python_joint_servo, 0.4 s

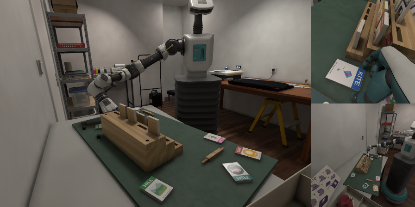R joints 10 61 69 101 -81 -51, 374 -509 42, -19 28 -94, 81 58 1, 43, tips 15 7 124, 15 87 125, 6 43 74, -10 40 66, -22 39 59. Torso joints 395. Base. Camera 1225 -245 387, -96 -6 -29, -5 100 -4
arm.servo_j([0.177, 1.062, 1.212, 1.757, -1.417, -0.882])
arm.gripper.move(0.043)
arm.move_thumb(0.015, 0.007, 0.124)
arm.move_index(0.015, 0.087, 0.125)
arm.move_middle(0.006, 0.043, 0.074)
arm.move_ring(-0.010, 0.040, 0.066)
arm.move_little(-0.022, 0.039, 0.059)
torso.move(0.395)
base.move(0.000, 0.000, 0.000)

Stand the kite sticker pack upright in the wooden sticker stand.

arm.servo_j([0.206, 1.017, 1.158, 1.711, -1.429, -0.921])
arm.move_little(-0.021, 0.039, 0.059)
